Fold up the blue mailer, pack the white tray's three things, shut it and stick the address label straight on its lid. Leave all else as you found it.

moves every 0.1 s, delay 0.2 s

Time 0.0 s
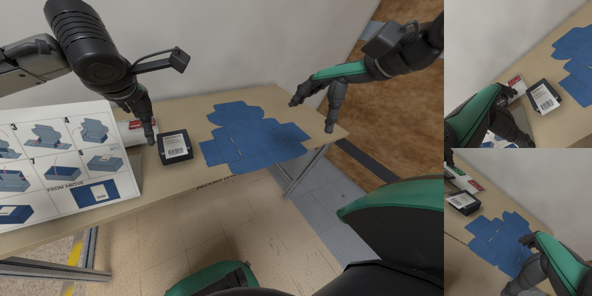C547 R558550326501600500463501593096t515488623i521606624m504606625r487607622l472604602e615500234 L458563324501600500537500407096t515512623i521394624m504394625r487393622l472396602e396534255 E478539

hold
R500496499e505504502 L500496500e503508502
R500488499e511507506 L500487499e508517503
R501480499e514504509 L501480499e514520503
R501478499e513496510 L501478499e518517501
R500482500e510491509 L500483500e519516500
R499491501e506494508 L499492500e519521500
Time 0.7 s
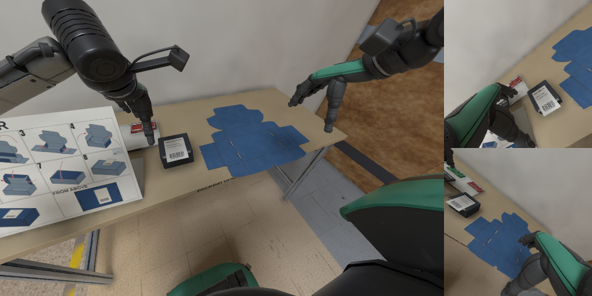C545 R557550328501600500463500593096t515488623i521606624m504606625r487607622l472604602e619508240 L457562326501600500537500407096t515512623i521394624m504394625r487393622l472396602e400547258 E478539

Re503500505 Le514521501
hold
L500500501
hold
R500499499
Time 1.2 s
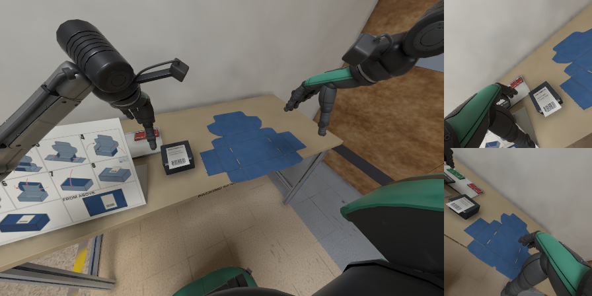C545 R556552330501600500463500593096t515488623i521606624m504606625r487607622l472604602e620511243 L456565328501600500537500407096t515512623i521394624m504394625r487393622l472396602e405558259 E478539

hold
B500497501
B501492502
B501487503
B501482504
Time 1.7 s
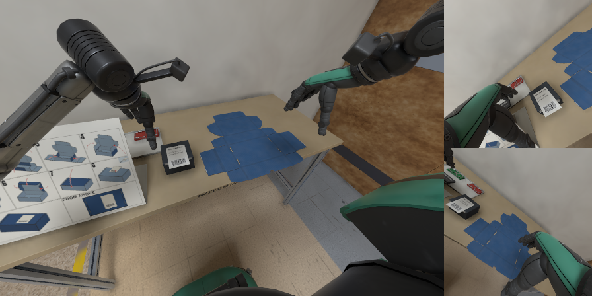C544 R556552330501600500463500593096t515488623i521606624m504606625r487607622l472604602e621511244 L456565328501600500537500407096t515512623i521394624m504394625r487393622l472396602e406558260 E478539

B501476505
B502470507
B503466508
B503461509
B504457510
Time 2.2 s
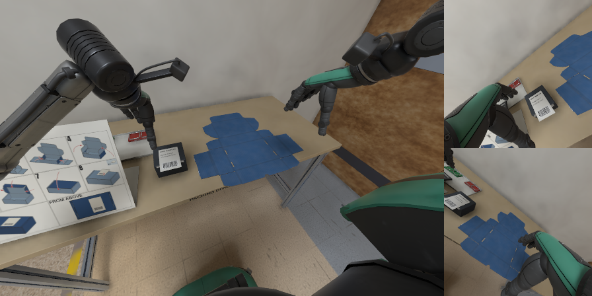C544 R556552330501600500463500593096t515488623i521606624m504606625r487607622l472604602e620511244 L456565328501600500537500407096t515512623i521394624m504394625r487393622l472396602e405558260 E478539

B504452511
B504449512
B504445513
B505443514
B505440514
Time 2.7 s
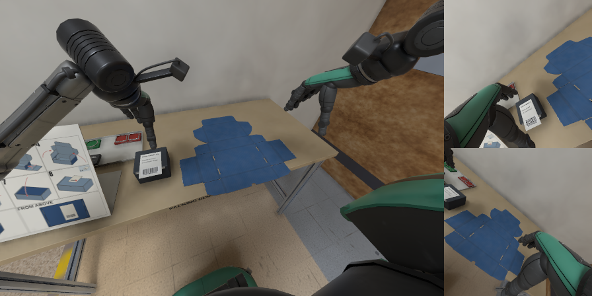C544 R556552330501600500463500593096t515488623i521606624m504606625r487607622l472604602e620511244 L456565328501600500537500407096t515512623i521394624m504394625r487393622l472396602e405558260 E478539

B505438514
B505436515
B506435515
B506434516
B506433515
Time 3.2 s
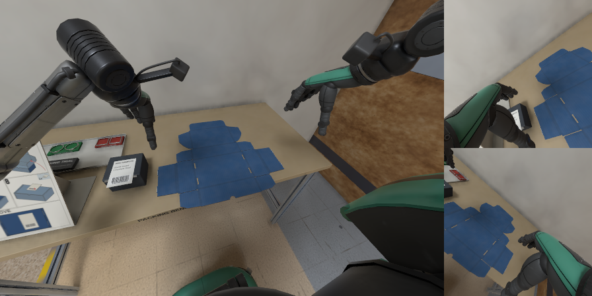C544 R556552330501600500463500593096t515488623i521606624m504606625r487607622l472604602e620511244 L456565328501600500537500407096t515512623i521394624m504394625r487393622l472396602e405558260 E478539

B505434516
B505435515
B505436515
B505437514
B505439514
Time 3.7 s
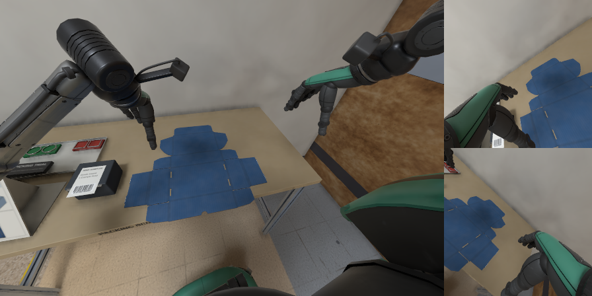C544 R556552330501600500463500593096t515488623i521606624m504606625r487607622l472604602e620511244 L456565328501600500537500407096t515512623i521394624m504394625r487393622l472396602e405558260 E478539

B505442514
B505445513
B504448512
B504451511
B503456511
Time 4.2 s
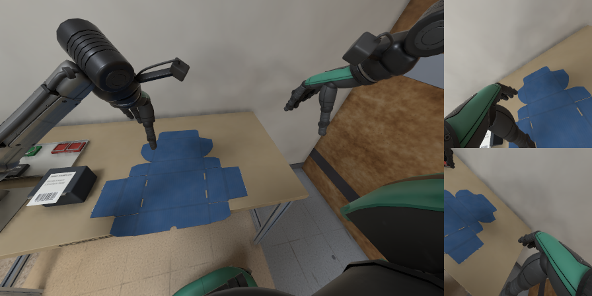C545 R556552330501600500463500593096t515488623i521606624m504606625r487607622l472604602e620511243 L456565328501600500537500407096t515512623i521394624m504394625r487393622l472396602e405558260 E478539

B503460510
B502465508
B503469507
B502475506
B502480505
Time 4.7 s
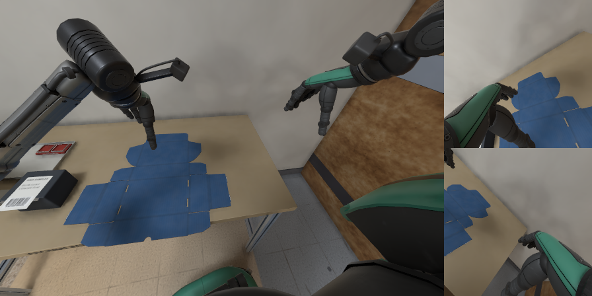C545 R556552330501600500463500593096t515488623i521606624m504606625r487607622l472604602e620511243 L456565328501600500537500407096t515512623i521394624m504394625r487393622l472396602e404558260 E478539

B501486503
B501491502
hold
hold
hold
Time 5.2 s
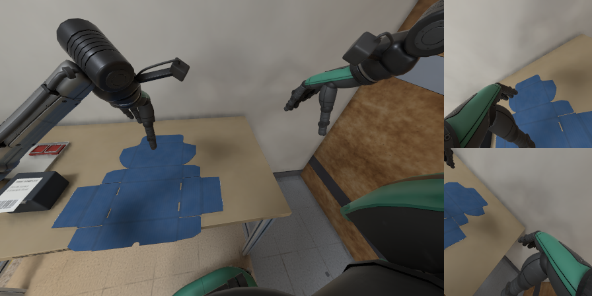C545 R556552330501600500463500593096t515488623i521606624m504606625r487607622l472604602e620511243 L456565328501600500537500407096t515512623i521394624m504394625r487393622l472396602e404558260 E478539

hold
hold
hold
E510502
E535506
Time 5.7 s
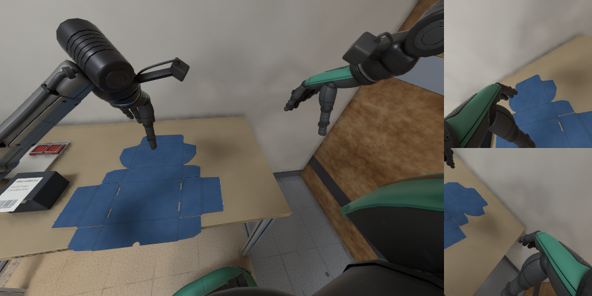C545 R556552330501600500463500593096t515488623i521606624m504606625r487607622l472604602e620511244 L456565328501600500537500407096t515512623i521394624m504394625r487393622l472396602e405558260 E478539

E568513
E597518
E609520
E599518
E569513
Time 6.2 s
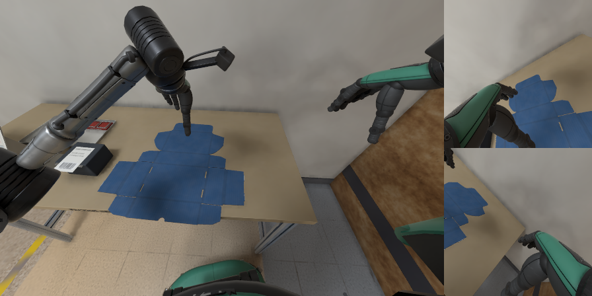C548 R586551307501600500494500600096t515488623i521606624m504606625r487607622l472604602e619510205 L490563337501600500506500400096t515512623i521394624m504394625r487393622l472396602e420556289 E496542

hold
hold
hold
hold
hold
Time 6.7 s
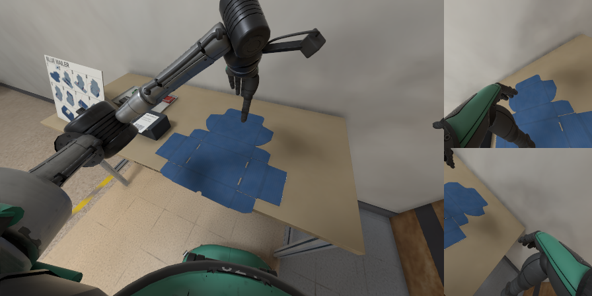C551 R602550285501600499518500598096t515488623i521606624m504606625r487607622l472604602e611509178 L516562337501600500482500402096t515512623i521394624m504394625r487393622l472396602e437555306 E510545

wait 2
Li499500500m500504500
Li498500500m500524497r500516501l500505503
Li496500500m501550480r500544493l502529507
Li495500500m502553457r502561465l507558491
Lm502532458r503546448l507557462
Lm501511476r502519460l503531453
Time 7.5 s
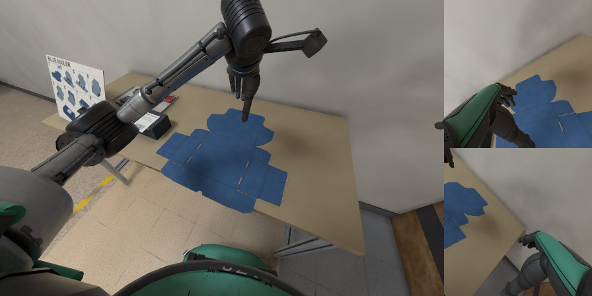C551 R602550285501600499518500598096t515488623i521606624m504606625r487607622l472604602e611509178 L516562337501600500482500402077t515512623i517394624m505446603r488442610l476431608e437555306 E510545

Lm500503493l501505471
Lm500501495l500498489
Lr500500498
Ri499500500m500496500 Lr500499496l500500498
Ri497500500m500476497r500484501l500495502 Lm500500499
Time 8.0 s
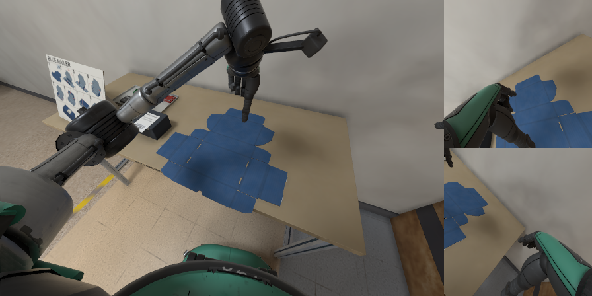C551 R602550285501600499518500598096t515488623i521606624m504606625r487607622l472604602e611509178 L516562337501600500482500402071t515512623i515396624m506456575r490461570l478461561e437555306 E510545

Ri496500500m501450480r500456492l502471507 Lr500500498
Ri496500500m502446456r502439465l506443491 Lr500500499
Ri497500500m502468458r503455448l507443463
Rm501489476l504470455
Rm500498493l500494469
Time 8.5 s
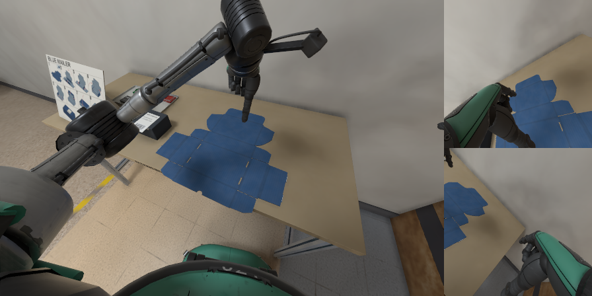C551 R602550285501600499518500598073t515488623i516605624m506545585r489542587l478545592e611509178 L516562337501600500482500402071t515512623i515396624m506456575r490460566l478461560e437555306 E510545

Rm500499495l500500491
R499500501t500501501i500498501r500501496l501500496 L499500500t500498500i500501500
R491509510500496500500t500505501i500496501 L491507500500506500500t500497501i500503501l501500499e481499497
R480520523501490500500t500507501i500495501r500500497 L480517500501512499500t500490502i500509502m500500498r500500498l501500498e460501492
R472528531501487501500t500507501i500494500 L471523501501517499500t500496501i500499500m500500499r500500499l501500500
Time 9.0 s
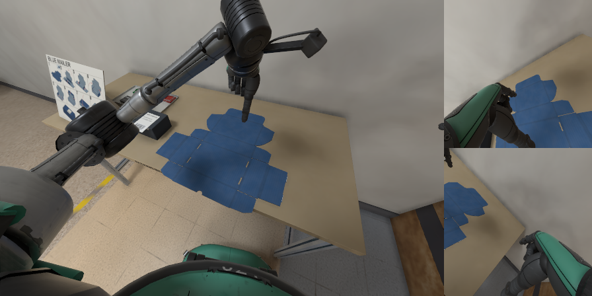C551 R601551287501600499517500599069t515489623i515602625m506543575r490540567l479539560e612509180 L515563337501600500480500402067t515510623i515400626m506456575r490460566l478461560e435555306 E510545

R470529534501486501500t500506501i500493500 L469525500500518499500t500492502i500502501l500499500
R470529533501486501500t500510501i500493499 L470524500500518499500t500499499i500500499m500500501r500500501l500500501
R471529532502486500500t500508500i500494498 L471524499501518499500t500492501i500508501m500500499r500500499l500500499
R471529532502486500500i500494494 L470524499501518499500t500503499i500498499m500500501r500500501l500500501
R471529533502486500500t500501497i500493490 L470524499500518499500t500499499i500502499
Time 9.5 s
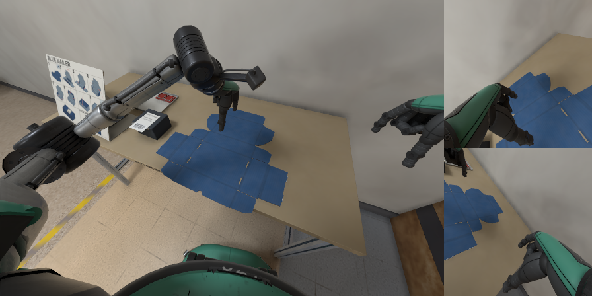C551 R587565303499600501493499600048t515504626i516590624m506543575r490540566l479539560e624521200 L501575336502600501451502413055t515501625i515405626m506456574r490460566l479461559e411560296 E510545

R471529533502486501500t500505492i500490485 L470524500500517499500t500499499r500500501l500500501
R471529533502486501500t501511484i501490489 L470524500500517499500i500504500
R471529528501486500500t500510484i501490494 L469524499500518499500t500496499i500505497
R469528523502486500500t500510490i500497499 L469524498501518499500t500495496i500505495
R468529511502486500500t500509497i500496500 L469524498501518499500t500494494i500505493
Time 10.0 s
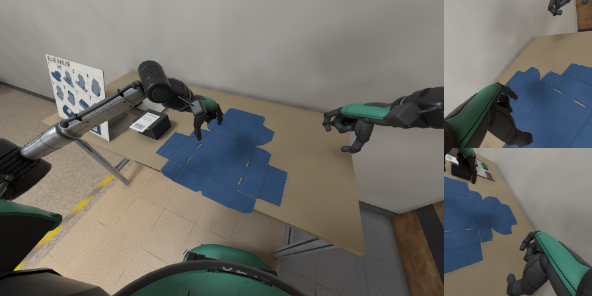C551 R573580319498600502469497595029t516515610i516574608m506543575r490540566l479539560e625549224 L486587336504600501427503432050t515498624i515410625m506456574r490460566l478461560e392559281 E510545

R467529498502486500500t500503499i501494499m500500499l500500499 L470524498501518499500t500491498i500506501m500500499r500500499l501500499
R467530485501486500500t500497500i500499500 L470524499500518499500t501484500i501515498m500500497r500500497l501500497
R466529477502486501500t501501500i500499500 L470524498500518499500t500499496i500502493m501500500r500500499l501500500
R465529472502486501500t501503500i500501500 L469524498500518499500t499502492m500500501r500500501l500500501
R465529471501486501500t500502499i500497499 L469524498501518499500t499503490i499496492
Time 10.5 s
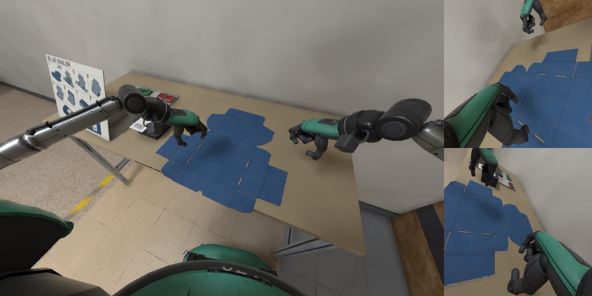C551 R556595318497600504446495584022t516520607i517570608m506543574r490540566l479539559e621559229 L471600336506600501410506458028t516484620i516424618m506456573r490460564l479461558e383554270 E510545

R465530471501486501500t500501500i500501500m500500501l500500501e497508496 L469524499501518499500t500499492i500502493
R465530471501486501500t500501500i500501500 L469524498501518499500t501496494i501504495
R465530471501485501500 L468524498501518499500t501496496i501504498
R465529470501485501500 L468524498500518500500t501496498i501504500
R466529470501486501500 L468524498500518500500t500495499i500505500
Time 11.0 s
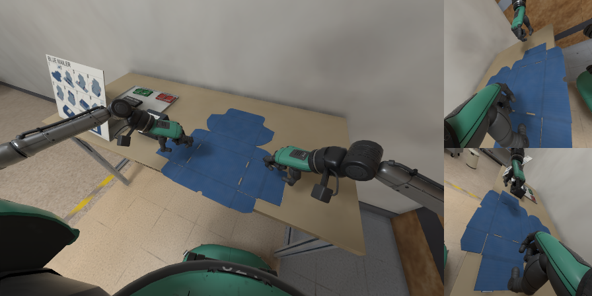C551 R538610303494600505427493568018t517523607i517570607m506543575r490540566l479539560e619564227 L455612335508600500401508487029t516484607i516423608m506456574r490460566l479461560e381553266 E510545

R466528471501486501500 L469523498501518499500t500495500i500505500
R476520480501490501500 L478517498501513499500e502503502
R489509491
R499501499500499500500 Lt501499500i500501500
R501500500
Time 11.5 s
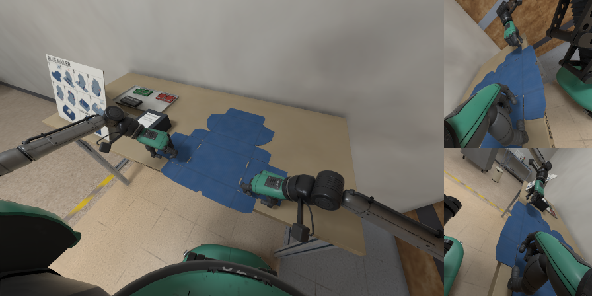C551 R525621292492600505416491553018t517524607i517570607m506543575r490540566l479539560e616572226 L443622334509600499401509511020t516478607i517429608m506456574r490460566l479461560e382556267 E510545

Lt500499500
R499505500 L500505500t500499499i501503499m500500499r500500499l500500499
R496517500 L499518498t500499500i500500499m500500501r500499500l501500500
R495527500 L499527497i500499500m500500501r500500501l501500500
R496525500 L500525498r500500501
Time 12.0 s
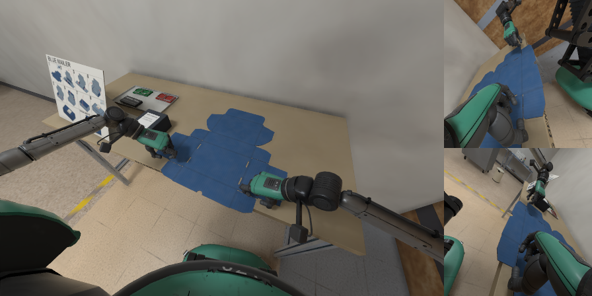C551 R525624292493600505415491553018t517524607i517570607m506543575r490540566l479539560e615573227 L443624334509600499401509511017t517476606i517431607m506456574r490460566l479461559e382557267 E510545

R499516500 L500515499
L500507499
Ri500500501 Lt500501500
hold
Rt501499502 Lt501501501
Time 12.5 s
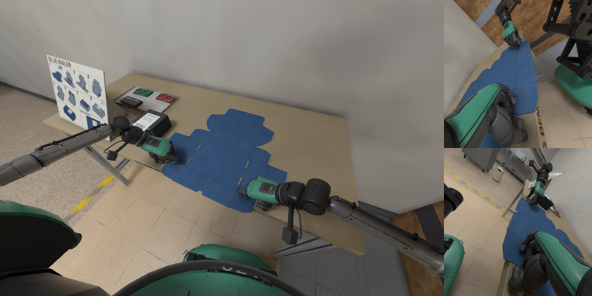C551 R523630293493600505415491553017t516525605i517571607m506543575r490540566l479539560e613576227 L442631334509600500401509511017t516476606i517430607m506456575r490460567l479461559e383560268 E510545

R500507500t501499503 Li500500501
R497505503t501498503i500499502 L505503497
R492502506 L511501495t501501502
R492501506t501498503 L511501495i499500502
L506501497
Ri499501501 Li499500500
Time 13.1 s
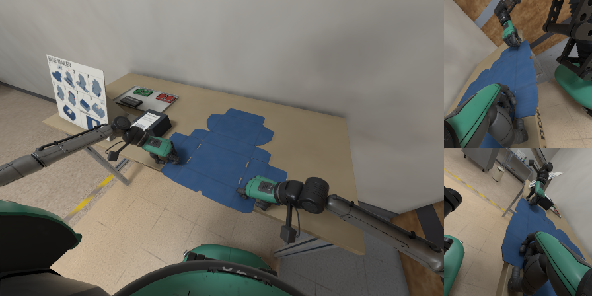C551 R522629294493600505415492553018t517523607i517569608m506543575r490540566l479539560e612577229 L445630333508600500401508511019t516477607i517430608m506456575r490460567l479461559e383560267 E510545

Rt500502501i500501500 Li500499499
Ri500501499 Lt502498499
R501503502t500503500 L505503498499499500500t502497499
R509503505t500504500 L511503495499498500500
R516503507 L517503493499496499500t502496499
R520503508t500505500 L520503491499496499500
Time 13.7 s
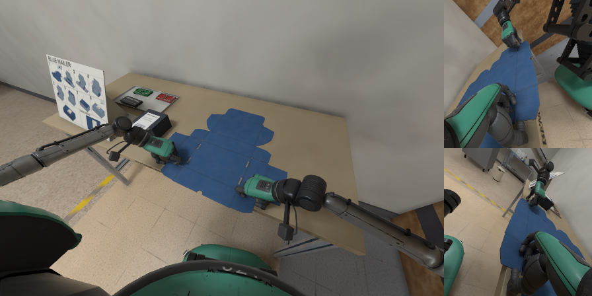C551 R522629294493600504415492553021t517521607i517570608m506543575r490540566l479539560e612576228 L446630332508600500401508510021t516479607i517429608m506456575r490460567l479461559e383559267 E510545

R520503508 L520503491499496499500t503494498
R520503508t500506499 L521503491500496499500
R520503508500499501500t500507499 L521502491500495499500t504493498
R520503508 L521502490499495499500t503496499
R519503508t501508499 L521502490499495499500t502495498i501503499m500500499r500500499
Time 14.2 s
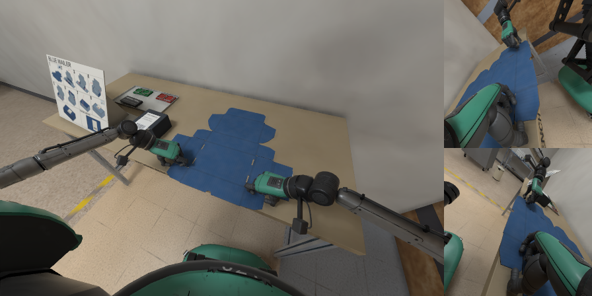C551 R532629297493600504415492552021t517521607i517570608m506543575r490540566l479539560e617570226 L453630329508600501400508503022t515480607i517429608m506456575r490460567l479461559e383559266 E510545

R519503507 L521502491499496499500t502493498i501506498m500500497r500500497l500500498
R519503507t501509499 L522502491499496499500t502491497i501507497l500500497
R519503508t501505500 L522502491499495499500t502496499i499497501m500500501r500500501l500500501
R518503508500500501500t501504499i500497499m500500499l500501499 L522502490500495499500i499495502l500500502
R518503507t502506499i501495499m500500497r500500497l501500497 L522502490500495499500t503496499
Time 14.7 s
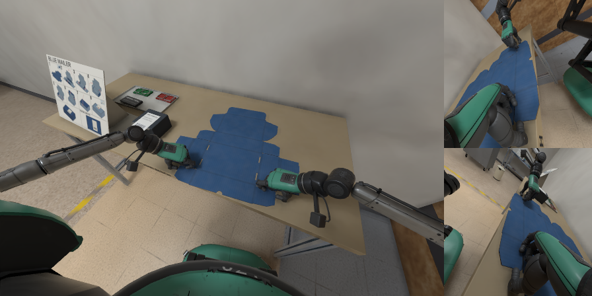C551 R543629300493600504415492552020t516522606i517570608m506543575r490540566l479539560e620565225 L461630326508600501400508496019t514479607i518435605m506456572r490460564l479461557e383560266 E510545

R518503507500499501500i501495499l501500497 L521503491499495499500t504495499
R519503507t502502500i500502501m500500501r500500501l500500501 L522503491499495499500t505495498
R518502507t502502500i499504501r500500502l500500502 L522503491499496499500t505494498
R518502507 L522503490500496499500t505494498
R515503506t501503500i499502500 L519502492500496498500t506493498
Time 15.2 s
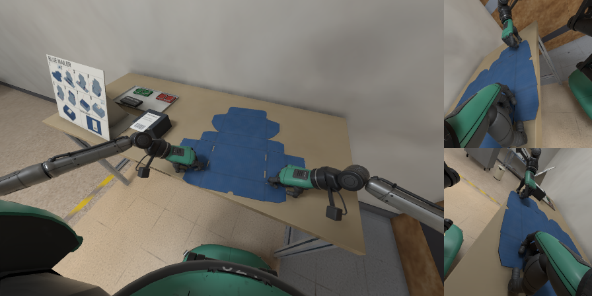C551 R553629303493600504414492551018t516522606i518567607m506543573r490540565l479539558e621562223 L469630323507600502401507488021t515479607i517430607m506456574r490460566l479461560e384561266 E510545

R508503504t502503500i500501500r500500501 L513502494
Lt505492498
Rt502503500 L506502497499499499500t505491498
hold
R498503500 Lt505490497
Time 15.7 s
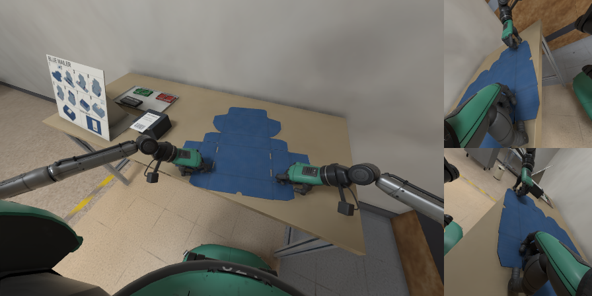C551 R558629305493600504414492550019t516522606i517570608m506543574r490540566l479539559e622561223 L473630321508600502402508484021t516479607i517430607m506456574r490460566l479461560e384562266 E510545

Rt502504500
R496503501 L505503498t505490498e501499502
R494503503500500501500 L505503499
Rt503505500
R495503502t503506499 L505502499
R495499502t502507499 L505498499t505490499
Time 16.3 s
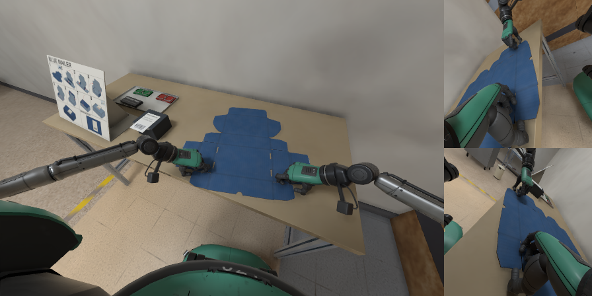C551 R558629306493600504414492550021t517521607i517570608m506543574r490540566l479539559e621562224 L473630321508600502402508484021t517479607i517430607m506456574r490460566l479461560e384562267 E510545

R494494501500499501500t502508498 L506493498499499499500
R493489501t502509498 L507488498
R492484501t503510497 L507484498
R489481501t503511496 L510481497
R485478501 L514479496500499499500t503488496
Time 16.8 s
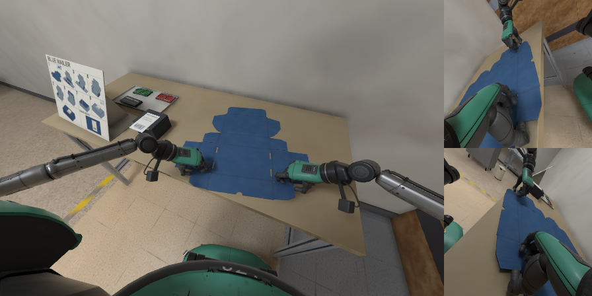C551 R557626306494600504413492549022t516519608i517570608m506543574r490540566l479539559e621561223 L474627321508600502402508483023t518481609i517430607m506456574r490460566l479461560e383560266 E510545

R480477502501500507500t504512496 L519479495499499494500
R476479504502500513500 L523479495497500488500
R474484504502501517500t505511498 L526484494496500483500
R473491505502501517500t504509500 L527490495496499483500t504490500
R473498505501504513500t503504502 L528499496497496488500
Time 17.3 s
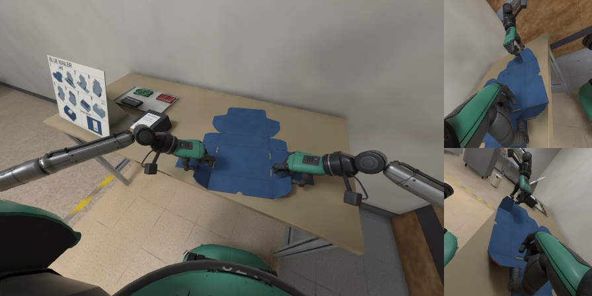C551 R549614308481598507415480549015t517526603i517570608m506543574r490540566l479539559e622560224 L482615320521598500404520483016t518474604i517430607m506456574r490460566l479461560e384560268 E510545

R473504506499507506500t501499503 L528505496497493494500t501501503
R472508504498511499500t499496502e495509512 L527509495498488501500t499503501
R473512502497514494500t499496501 L524512493499485507500t498504500
R476516499496516492500t498495502 L522516493499483509500t498504501
R480518499496517492500 L519518494500482509500t498504501
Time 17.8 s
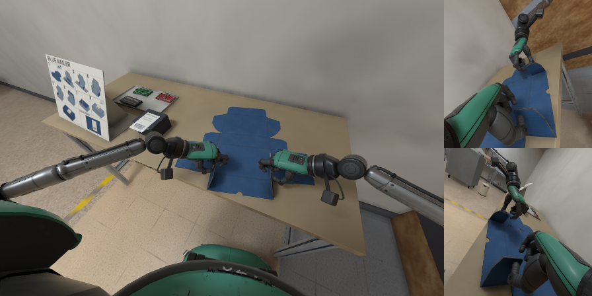C551 R536616309475596508424475561014t519528606i517570608m506543574r490540566l479539559e619565227 L495617316526596499408525469014t519472605i517430607m506456574r490460566l479461560e388566269 E510545

R484520500497518492500t499497501 L515521496500482509500t499503501
R487521501497518492500t499497500 L512521498500482508500t499503501
R492515502499513495500 L508515500501487505500
R497507501 L503507500501493503500
R500502500 Lt500501500
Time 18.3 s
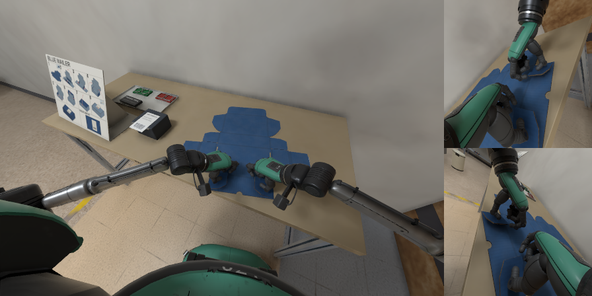C551 R529625310489599508442487581019t517523607i517570608m506543574r490540566l479539559e611577230 L502626315513599503418513444019t517477607i517430607m506456574r490460566l479461560e396578269 E510545

hold
hold
R509481498t500501500 L492481501
R517462497 L483462502e482474504
R524453498 L476453504t500499500
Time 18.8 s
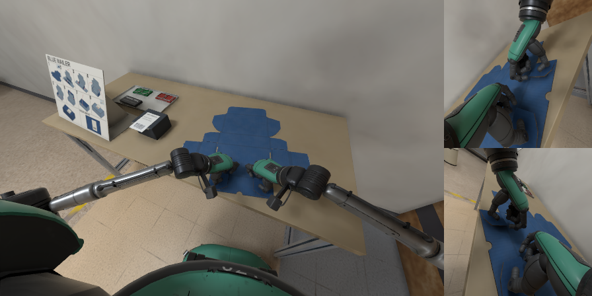C551 R529624309489599508443487581019t517523607i517570608m506543574r490540566l479539559e612576230 L501624315512599504419512442019t517477607i517430607m506456574r490460566l479461560e396578269 E510545

R527459498 L473459506
R538473499 L465474511
R548487501499500500500 L457487516
R553497503 L452497519
R552499505 L452499521499502500500
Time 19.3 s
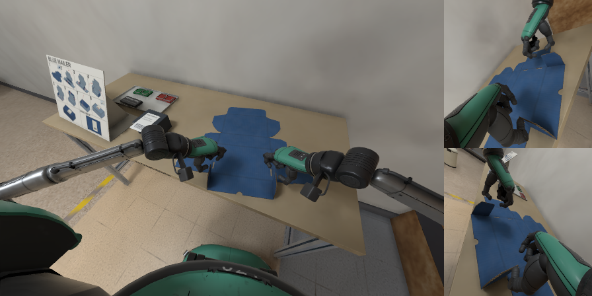C551 R546607309490599508443487581018t517523607i517570608m506543574r490540566l479539559e622559223 L485608320512599504419512442018t517477607i517430607m506456574r490460566l479461560e383560267 E510545

R546503508500494499500 L459503523500507500500
R540507512500488498500 L467507525500512501500
R533512517500484498500 L475511526500516502500
R530513519500481498500 L478512528501519502500
R528514519500480498500 L480513528501521502500
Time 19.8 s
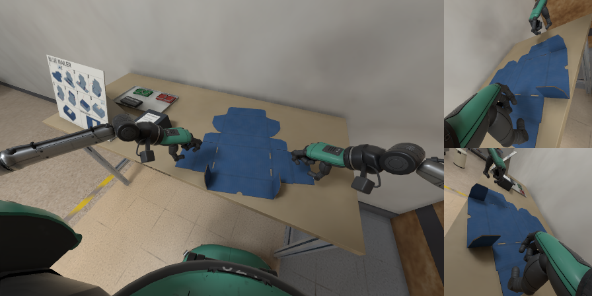C551 R568610314491599507433489573018t517523607i517570608m506543574r490540566l479539559e625551219 L466611332511599503412511454018t517477607i517430607m506456574r490460566l479461560e379551264 E510545

R528514519501480498500 L480513527501521502500
R525516518501480498500 L482515524501520502500
R522520516500481498500 L484519522501518501500
R513530510500488498500 L491529515501512501500
R505538505 L497538507
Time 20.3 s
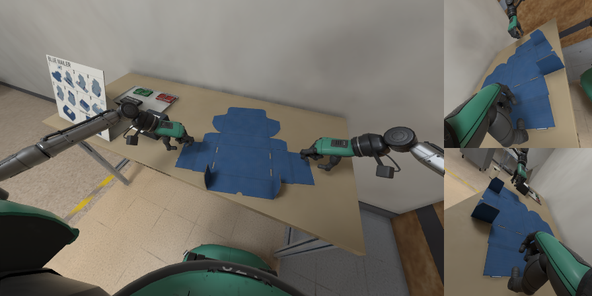C551 R582617322491600504412490546018t517523607i517570608m506543574r490540566l479539559e620562231 L456618344509600501401510487018t517477607i517430607m506456574r490460566l479461560e387562272 E510545

R500534501 L500534501
R500522500 L500522500
R500511499e500501502 L499511500
hold
hold
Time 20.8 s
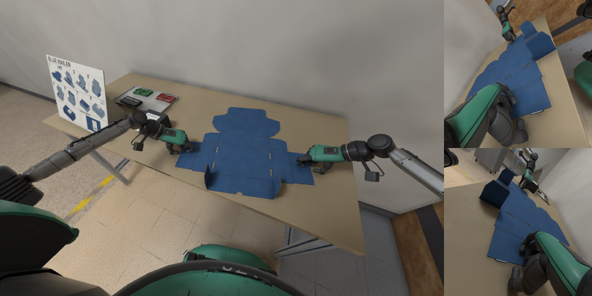C551 R583629325492600504410491542018t516524605i517570607m506543574r490540566l479539559e616568235 L456631347509600501401509491018t517476606i517430607m506456574r490460566l479461560e392568275 E510545

Ri500499501
hold
R496505501t501499502 L504504499
R490502503 L510502496i500501501
R487501504i500500502 L512501495
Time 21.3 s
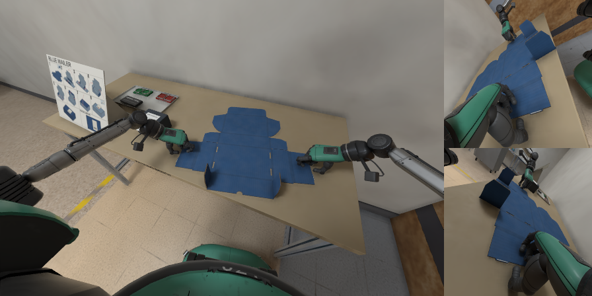C551 R583629325492600504410491542018t516524605i517570607m506543574r490540566l479539559e617567235 L456630347508600502401509491018t516476606i517430607m506456574r490460566l479461560e392568275 E510545

R491501503t501499502 L508501497t501500502i500499502
R493499501500499501500 L506499498e500497501
R494495500500498501500t500502500 L506494498499499499500t502498500i500499500
R494490501t501503499i500500499 L506490498i500500499
R494487501t501505498 L506486498t503496497
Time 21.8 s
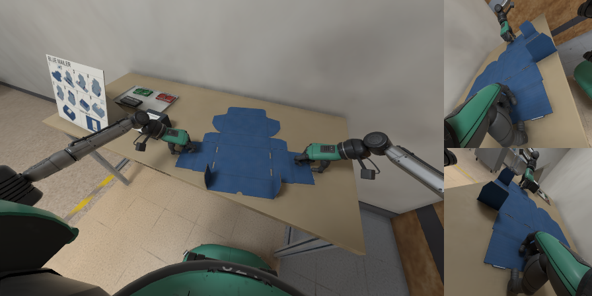C551 R580628325493600503409492541022t516520609i517570609m506543574r490540566l479539559e616567236 L458630345508600501401508491022t516480609i517430609m506456574r490460566l479461560e391567274 E510545

R492483501t501507497 L507483498t503494497
R488481501t502508496 L511481497t503493496
R484479502500500503500t502509496 L515480497499500497500t502492496
R481480502501500508500t503510496 L518481496498500492500t502491496
R482486502501500510500t503511496 L517486497498500491500t502490496
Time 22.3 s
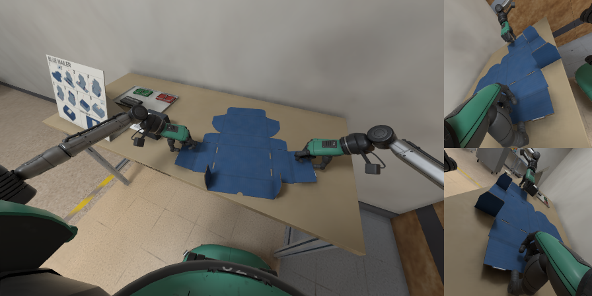C551 R578620326492600504409491541023t515519608i517570608m506543574r490540566l479539559e617565236 L461621345509600501401509491023t517481607i517430608m506456574r490460566l479461560e390565275 E510545

R488495501t503511496 L512495497
R500503500t503510497 L500502499500500498500t502492499
R514507497501498500500 L485507502501502499500
R521512496502498500500 L478512503501502499500
R521516496502498500500t500499503 L479516503501502499500t500500502
